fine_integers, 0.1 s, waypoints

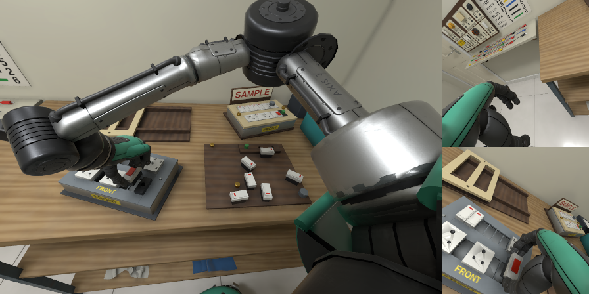R 452 -45 92, 1 0 -100, 66 -75 1, 41, tips 15 19 125, 23 74 125, 6 74 125, -10 43 56, -22 42 51. L 422 520 195, 0 0 -100, -100 0 0, 55, tips 15 -12 124, 24 -81 126, 6 -82 125, -10 -40 66, -21 -39 60. Base. Head -35 37. Camera 133 -50 435, 56 -46 -68, -57 -82 8
45173,-4479,9172,29353,11090,186,4067,1507,1874,12452,2324,7440,12501,607,7443,12508,-1038,4317,5553,-2195,4201,5060,42214,52031,19471,22202,-22200,23,5464,1524,-1188,12421,2422,-8146,12554,622,-8160,12528,-965,-3988,6605,-2105,-3872,6003,0,0,0,-6170,6407

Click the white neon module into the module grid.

45084,-4415,9065,29349,11102,203,2643,1707,2974,12252,2268,6891,12423,600,6895,12386,-1062,4351,5533,-2154,4197,5056,42182,51934,19477,22202,-22198,28,5506,1519,-1128,12421,2426,-8151,12552,628,-8210,12520,-969,-4000,6585,-2080,-3863,5998,-16,-47,4,-6170,6407
